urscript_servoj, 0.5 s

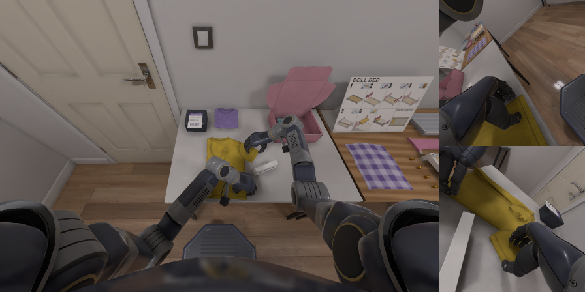R joints 22 38 -20 50 52 -89 -95, 528 -184 804, 0 5 -100, 6 100 5, 43, tips 15 18 124, 21 76 125, 4 76 125, -13 76 121, -28 79 109. L joints -37 9 -3 88 30 -76 -55, 310 -105 805, 0 2 -100, 6 100 2, 36, tips 15 -21 124, 21 -72 126, 4 -72 125, -13 -73 121, -28 -75 109. Torso joints 637. Base. Head 0 56. Camera 105 -1 1486, 56 0 -83, 0 -100 0
servoj([0.3775, 0.6547, -0.3499, 0.8763, 0.9032, -1.5469, -1.6532]) # right
rq_move(140) # right
set_thumb([0.015, 0.018, 0.124]) # right
set_index([0.021, 0.076, 0.125]) # right
set_middle([0.004, 0.076, 0.125]) # right
set_ring([-0.013, 0.076, 0.121]) # right
set_little([-0.028, 0.079, 0.109]) # right
servoj([-0.6398, 0.1599, -0.0591, 1.5359, 0.5152, -1.3207, -0.9617]) # left
rq_move(160) # left
set_thumb([0.015, -0.021, 0.124]) # left
set_index([0.021, -0.072, 0.126]) # left
set_middle([0.004, -0.072, 0.125]) # left
set_ring([-0.013, -0.073, 0.121]) # left
set_little([-0.028, -0.075, 0.109]) # left
set_torso([0.637])
set_base([0.000, 0.000, 0.0000])
set_head([-0.0003, 0.9781])

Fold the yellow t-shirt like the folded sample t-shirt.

servoj([0.3760, 0.6532, -0.3494, 0.8637, 0.9026, -1.5352, -1.6642]) # right
set_index([0.021, 0.075, 0.125]) # right
servoj([-0.6384, 0.1525, -0.0592, 1.5226, 0.5179, -1.3009, -0.9737]) # left
set_middle([0.004, -0.073, 0.125]) # left
set_base([0.000, 0.000, -0.0001])
